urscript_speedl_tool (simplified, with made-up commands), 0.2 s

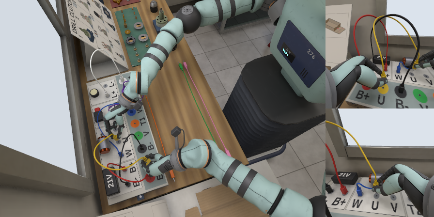R -183 662 231, 3 71 -71, -100 0 -5, 1, tips 13 30 105, 13 50 106, 6 37 54. L -75 661 148, -55 71 44, 64 2 76, 2, tips 14 -29 104, 13 -49 106, 6 -37 55. Base. Camera 746, -3 89 45, 100 3 0

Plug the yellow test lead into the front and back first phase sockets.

right: speedl(in_tool([-0.026, -0.001, 0.021, -0.03, -0.03, -0.04]), a=5)
right: rq_move(255)
right: set_thumb([0.000, 0.000, 0.000])
right: set_index([0.000, 0.000, 0.000])
right: set_middle([0.000, 0.000, 0.000])
left: speedl(in_tool([-0.026, -0.003, 0.029, 0.16, -0.10, 0.16]), a=5)
left: rq_move(255)
left: set_thumb([0.000, 0.000, 0.000])
left: set_index([0.000, 0.000, 0.000])
left: set_middle([0.000, 0.000, 0.000])
set_base([0.000, 0.000, 0.00])
